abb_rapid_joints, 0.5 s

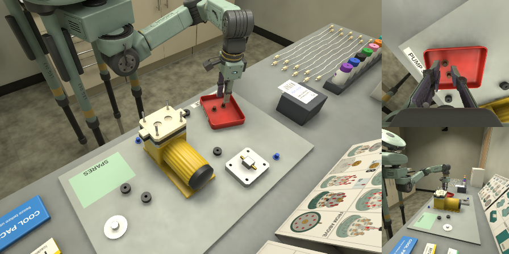R joints -74 106 70 113 67 102 89, 625 100 69, 0 0 -100, 73 -68 0, 24. Torso joints 600. Base. Camera 879 -473 574, -38 56 -74, 81 58 2
MoveAbsJ [-74.0,106.1,69.7,112.8,66.7,101.7,88.8], vmax, fine, tool0;
g_MoveTo 24.2;
Set_torso [599.6];
Set_base [0.0,0.0,0.0];

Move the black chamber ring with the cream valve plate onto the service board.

MoveAbsJ [-67.8,119.6,62.4,104.5,53.2,105.5,68.3], vmax, fine, tool0;
g_MoveTo 84.0;
Set_base [-0.1,0.0,0.0];
